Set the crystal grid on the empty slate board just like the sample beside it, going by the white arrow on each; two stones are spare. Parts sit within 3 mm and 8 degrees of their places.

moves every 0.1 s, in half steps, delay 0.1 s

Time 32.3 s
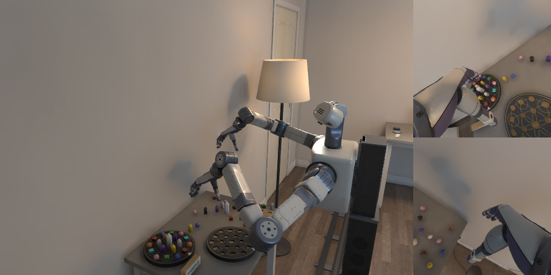C516 R527626649500600500413500549096t515488623i521606624m504606625r487607622l472604602e610609684 L497646545500600500587500451096t515512623i521394624m504394625r487393622l472396602e546643470

hold
Lm500502500
Li498500500m500519499r500511501l500502501
Li496500500m500544485r500542494l502524507
Li495500500m501555462r502564467l506554496
Lm502542456r503552448l507561468
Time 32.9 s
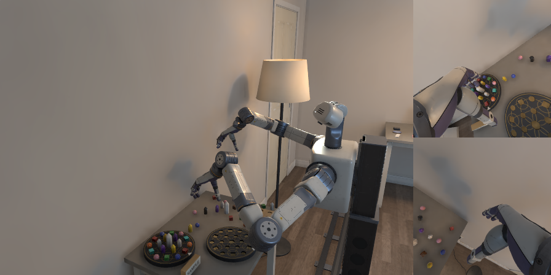C516 R527626649500600500413500549096t515488623i521606624m504606625r487607622l472604602e610609684 L497646545500600500587500451086t515512623i518395624m504427618r487422620l473410608e546643470

Li498500500m502518468r502524456l504538454
Lm501504487l502512463
Lm501501494r500500495l500500483
Lm500500496r500499495l501500494
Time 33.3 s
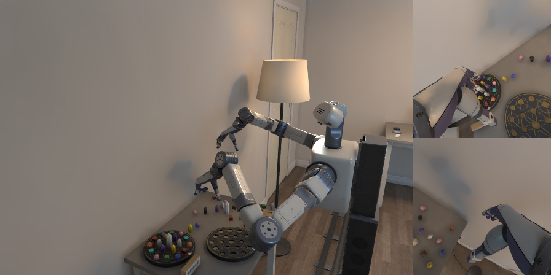C516 R527626649500600500413500549096t515488623i521606624m504606625r487607622l472604602e610609684 L497646545500600500587500451072t515512623i516395624m506456578r490460571l478461563e546643470

Lr500499496
R500496500 Lm500500498
R500492500e500492500 Le503494497
R500486500e500486500 L500502500
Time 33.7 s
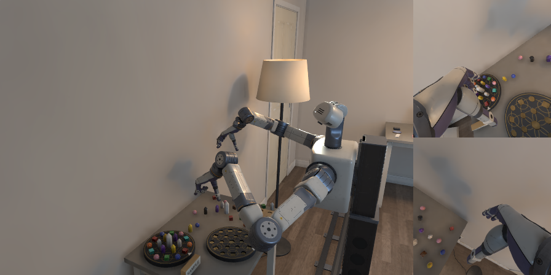C516 R527626649500600500413500549096t515488623i521606624m504606625r487607622l472604602e610609684 L497646545500600500587500451072t515512623i516395624m506456575r490460567l479461559e546643470

R500484500e500482500 Le508484491
R500480500e500480500 Le510484491
R500476500e500476500 Le511480490
R500472500e500472500 Le511476490
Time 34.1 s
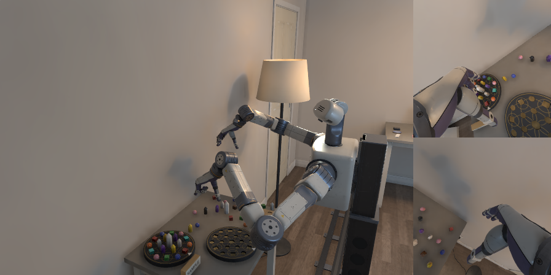C516 R527622649500600500413500549096t515488623i521606624m504606625r487607622l472604602e610606684 L497646545500600500587500451072t515512623i516395624m506456574r490460567l479461559e547641468

R500470500e500470500 Le512474488
R500464500e500464500 Le514470489
R500462500e500460500 Le516468487
R500460500e500458500 Le516464487
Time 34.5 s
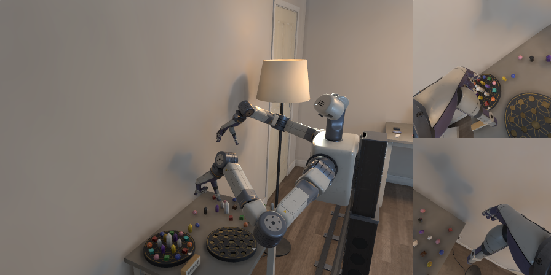C516 R527616649500600500413500549096t515488623i521606624m504606625r487607622l472604602e610600684 L497646545500600500587500451072t515512623i516394624m506456574r490460567l479461559e550636466

R500458500e500458500 L500502500e516462487
R500456500e500456500 Le516460487
R500452500e500452500 Le516460487
R500452500e500450500 Le516458489
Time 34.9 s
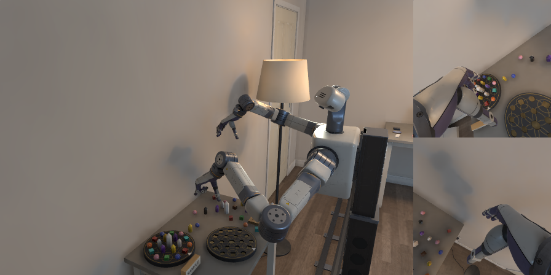C516 R527608649500600500413500549096t515488623i521606624m504606625r487607622l472604602e610592684 L497646545500600500587500451072t515512623i516394624m506456574r490460567l479461559e553629464

R500450500e500448500 Le513458490
R500450500e500450500 Le512460492
R500448500e500452500 Le512462492
R500446500e498450499 Le511464494
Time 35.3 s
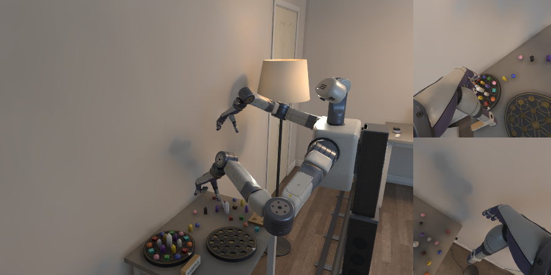C516 R527598649500600500413500549096t515488623i521606624m504606625r487607622l472604602e610582684 L497646545500600500587500450072t515512623i516394624m506456574r490460567l479461559e555621462

R500448500e498450499 Le511464496
R500448500e500450500 Le511464496
R500450500e500450500 Le510466498
R500450500e500452500 Le510468498
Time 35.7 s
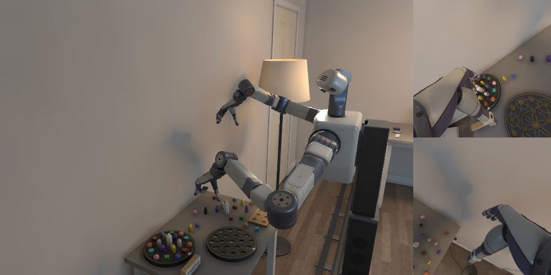C516 R527588649500600500413500549096t515488623i521606624m504606625r487607622l472604602e610573684 L497646545500600500587500451072t515512623i516394624m506456574r490460567l479461559e557614461

R500452500e500454500 Le509468500
R500454500e500454500 Le509468500
R500458500e500456500 Le508470501
R500460500e500458500 Le508472501
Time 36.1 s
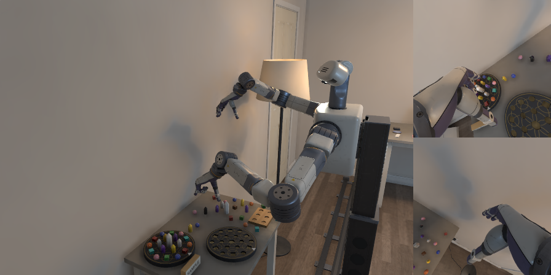C516 R527579649500600500413500549096t515488623i521606624m504606625r487607622l472604602e610564684 L497646545500600500587500451072t515512623i516394624m506456574r490460567l479461559e559608461

R500464500e501462503 Le508474501
R500466500e501462503 Le507474503
R500470500e501466503 Le507476503
R500472500e500470500 L500498500e505480502
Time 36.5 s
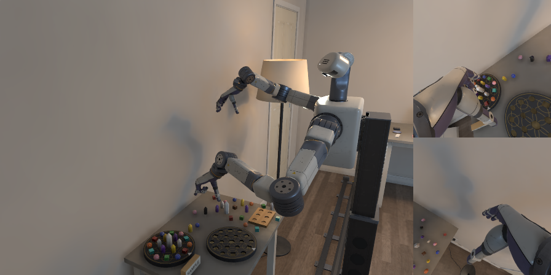C516 R527572649500600500413500549096t515488623i521606624m504606625r487607622l472604602e610556684 L497646545500600500587500451072t515512623i516394624m506456574r490460567l479461559e561603461

R500478500e500476500 Le505486502
R500482500e500482500
R500484500e500484500
R500488500
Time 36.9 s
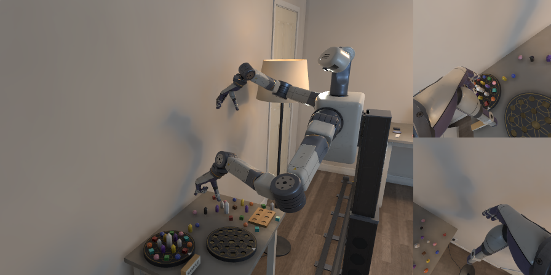C516 R527568649500600500413500549096t515488623i521606624m504606625r487607622l472604602e610551684 L497646545500600500587500451072t515512623i516394624m506456574r490460567l479461559e562600462

R500492500 L500498500
hold
hold
hold
B500500497
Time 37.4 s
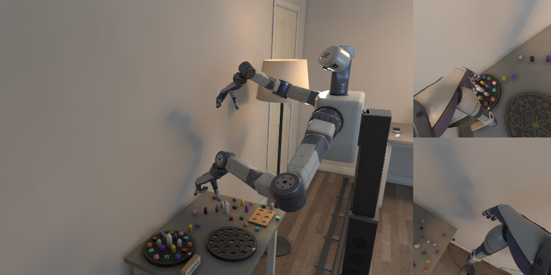C516 R527567649500600500413500549096t515488623i521606624m504606625r487607622l472604602e610550684 L497646545500600500587500451072t515512623i516394624m506456574r490460567l479461559e562599462

B500500487
B500500470
B500500453
B500500440
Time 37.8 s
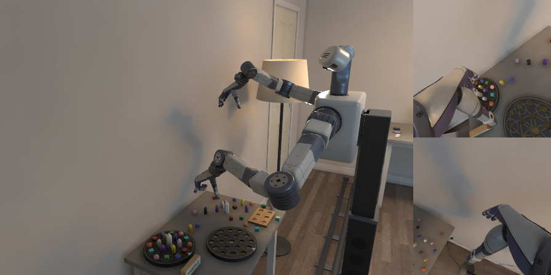C516 R532566655500600500416500554096t515488623i521606624m504606625r487607622l472604602e615550686 L496646553500600500584500446072t515512623i516394624m506456574r490460567l479461559e558599465

B500500433
B500500432
B500500438
B500500447
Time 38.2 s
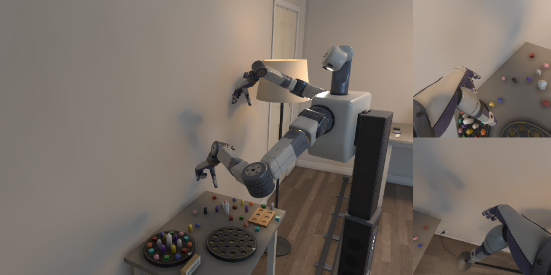C516 R552567678500600500428500569096t515488623i521606624m504606625r487607622l472604602e638550691 L497646584500600500572500431072t515512623i516394624m506456574r490460567l479461559e542599484

B500500462
B500500479
hold
hold
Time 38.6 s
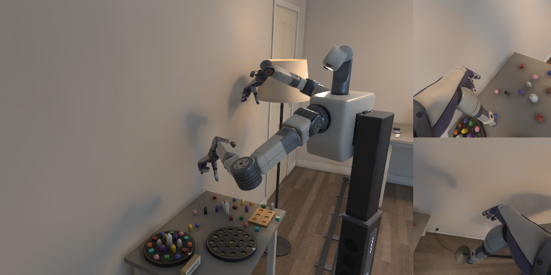C516 R564567687500600500435500576096t515488623i521606624m504606625r487607622l472604602e654550691 L500646599500600500565500424072t515512623i516394624m506456574r490460567l479461559e533599498

hold
hold
hold
L501500503t500499500i500501500
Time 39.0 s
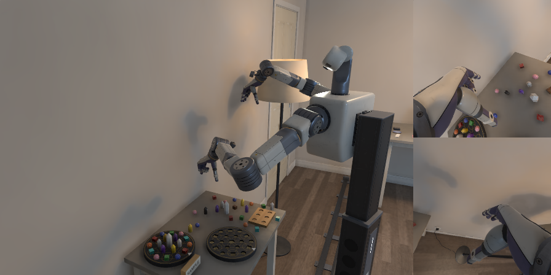C516 R563566686500600500435500576096t515488623i521606624m504606625r487607622l472604602e653550691 L500646598500600500565500424072t515512623i516394624m506456574r490460567l479461559e533599498

L501508507500502500500t500488501i500511501
L502520516500504500500t500489501i500512501
L503538532500508500500t500485501i500515501
L506552551500512500500t500487500i500514500
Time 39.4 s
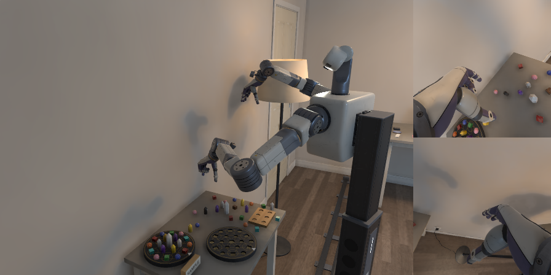C516 R563566686500600500435500576096t515488623i521606624m504606625r487607622l472604602e653550691 L500648600500600500564500423056t515502624i516406625m506456574r490460567l479461559e533601499

L509568569500516500500t500487500i500514500
L511576581500516500500t500488500i500511500
L512582588500516500500t500491500i500508500m500500499r500500499
L514586589500516500500t500498500i500503500m499500500
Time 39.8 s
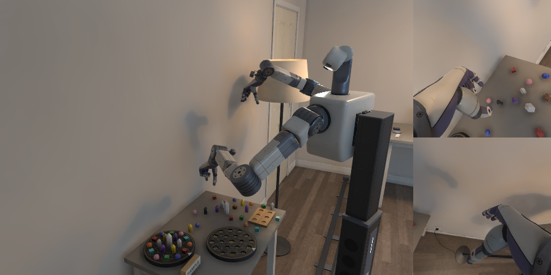C516 R563566686500600500435500576096t515488623i521606624m504606625r487607622l472604602e653550691 L502662613501600500556500417032t515487624i516422625m506456574r490460567l479461559e535612510

L514586589499518502500t500502500m500500501
L514584589499518502500t501490499i501511499m500500499r500500498l500499499
L511580590502516501500t500498500i500499500m501500500r501500500l500499500
L512576588502516501500i499497500r500500501
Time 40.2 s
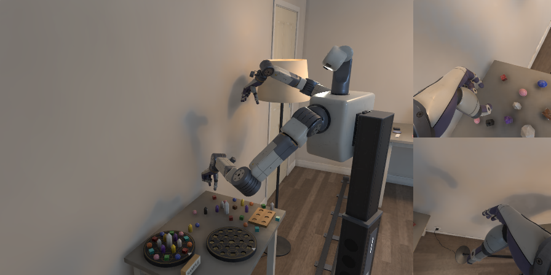C516 R563566686500600500435500576096t515488623i521606624m504606625r487607622l472604602e653550691 L505678630500600499546499411023t516481624i516429625m506456574r490460565l479461559e538621528

L511568581502516501500m500500501r500500501l500500501
L511562575501516503500
L508552558500512500500
L505544544500510500500
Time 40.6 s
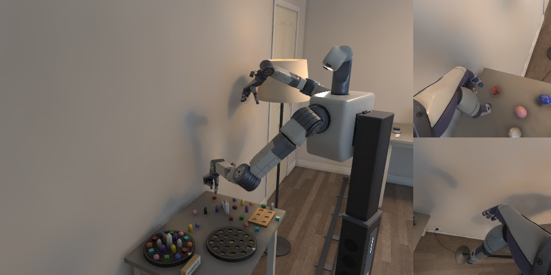C516 R563566686500600500435500576096t515488623i521606624m504606625r487607622l472604602e653550691 L507691646500600500536500407028t515483624i515423625m506456574r490460566l479461560e541625546

L500534524
L502526510
L502520501
L501514498
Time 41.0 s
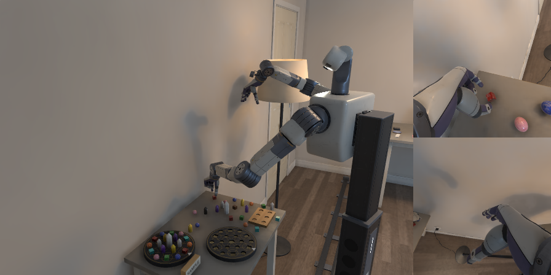C516 R563566686500600500435500576096t515488623i521606624m504606625r487607622l472604602e653550691 L507698651500600500533500406028t515483624i515423625m506456574r490460566l479461560e543626555

L500508500
hold
hold
hold
L502510501t500487500i500511500
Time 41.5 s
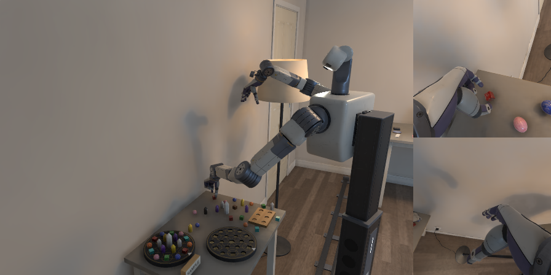C516 R563566686500600500435500576096t515488623i521606624m504606625r487607622l472604602e653550691 L507699651500600500533500406028t515483624i515423625m506456574r490460566l479461560e544626555

L503520499500502500500
L503526499t500487500i501512500
L501522498t500498499i500502499
L500514500t500494498i501507498m500500498r500500498l500500499
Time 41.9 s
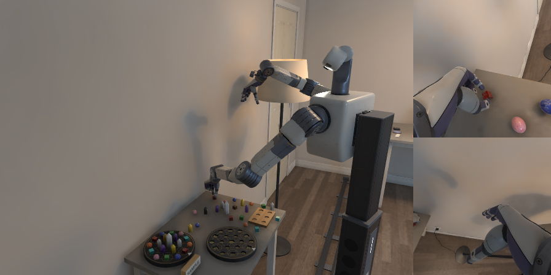C516 R563566686500600500435500576096t515488623i521606624m504606625r487607622l472604602e653550691 L508702650500600500532500405011t515471625i515433625m506456574r490460566l479461560e544626556

L500508500502500501500t500501500i500501500m499500500r500500499l500501500
L500502500t500495499i500505499m500500499l500500499
Lt501490498i501509498m500500497r500500497l501500497
Lt501487496i502512496
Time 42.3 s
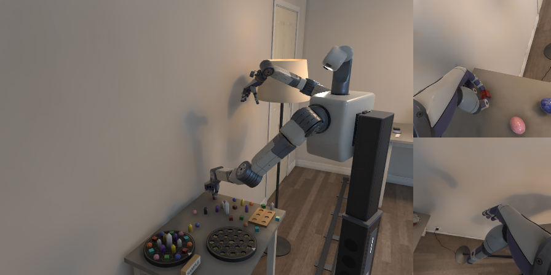C516 R563566686500600500435500576096t515488623i521606624m504606625r487607622l472604602e653550691 L508704650500600500532500405008t515470624i516436625m506456574r490460565l478461559e545627557

Lt501489497m500500497r500500497
Lt501489497i502512497m500500497r500500497l501499498
L500494500m500500497l501499498
L501484498m500500497r500500497l500500498
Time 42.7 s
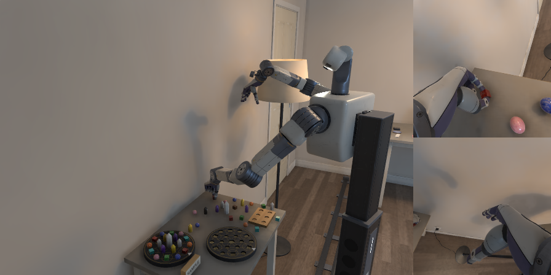C516 R563566686500600500435500576096t515488623i521606624m504606625r487607622l472604602e653550691 L508704650500600500532500405006t515468624i516438624m506456570r490460562l479460556e545627557

L502470490500498500500m500500497r500499497l500500498
L505452478500494500500
L511438459500490500500t501488496m500500497r500499498l500499498
L520428434500488500500
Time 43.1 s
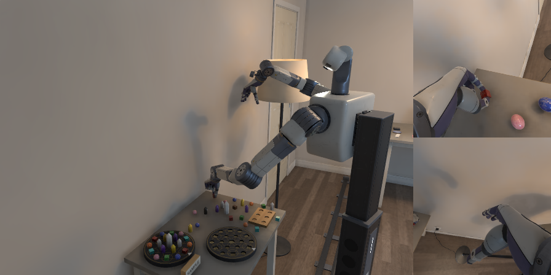C516 R563566686500600500435500576096t515488623i521606624m504606625r487607622l472604602e653550691 L508699649500600501534501406006t515468624i516438625m506456566r490459558l479460553e544627552

L526426415500486500500
L529428404498484499500m500499498r499499499l500499499
L532438403498484499500e496482389
L531452400498484499500
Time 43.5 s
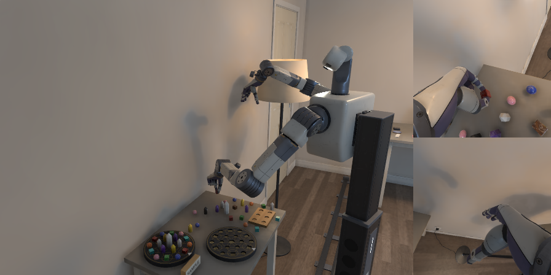C516 R563566686500600500435500576096t515488623i521606624m504606625r487607622l472604602e653550691 L512685634499600501542501409006t515468624i516438625m506456564r490459557l478459552e542627532

L531470400501484498500r500499499
L531488398501484498500
L531498398499484497500
L531500398498484499500
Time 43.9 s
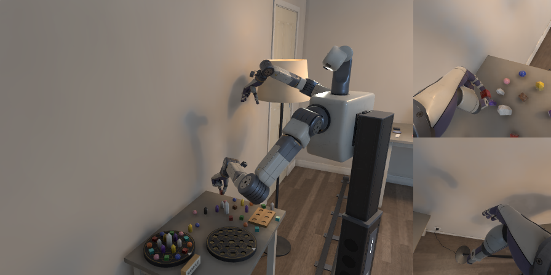C516 R563566686500600500435500576096t515488623i521606624m504606625r487607622l472604602e653550691 L518678615499600501552501415006t515468624i516438625m506455563r490458556l478458551e544622512

L531500398498482499500
L531502398500482500500
L531502400500484500500
L531502398500484500500
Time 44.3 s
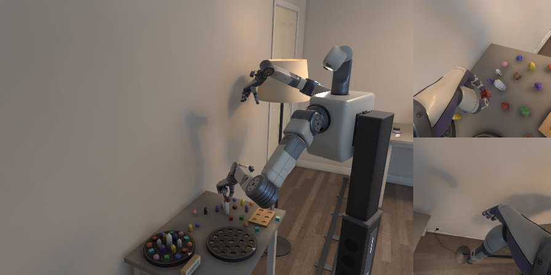C516 R563566686500600500435500576096t515488623i521606624m504606625r487607622l472604602e653550691 L524678595500600501561501421006t515468624i516438625m506455563r490457556l478458551e549615494

L531500400498484499500
L531500400498484499500
L531504398498484499500
L531508398500484500500
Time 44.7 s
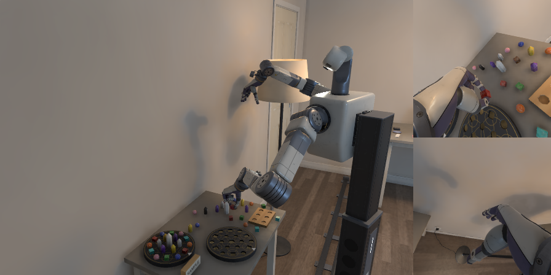C516 R563566686500600500435500576096t515488623i521606624m504606625r487607622l472604602e653550691 L530678576500600501569501428006t515468624i516438625m506455563r490457556l478458551e555604479

L531520398500484500500
L533534399498484499500e583472449
L534548397498482499500e595484458
L531556398498482499500e600492465
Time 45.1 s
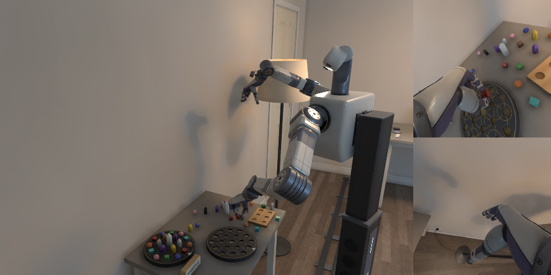C516 R563566686500600500435500576096t515488623i521606624m504606625r487607622l472604602e653550691 L536681556500600501577500436006t515468624i516438625m506455563r490457556l478458551e568596467

L530558402500484500500e601498474
L528554416500484500500e590504485
L522544435499488502500
L513532460497490501500
